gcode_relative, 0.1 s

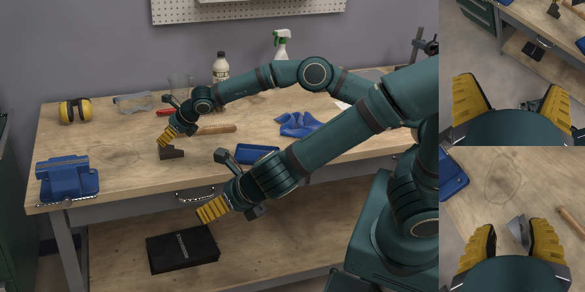R 826 29 91, 64 15 -75, 24 -97 1, 54. L 428 371 215, 64 -20 -74, -30 -95 0, 87. Camera 106 977 787, 41 -74 -53, -87 -48 1

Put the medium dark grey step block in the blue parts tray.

T1 G91 G1 X6.2 Y0.8 Z-7.9 A0.0 B0.0 C0.0 S52.4
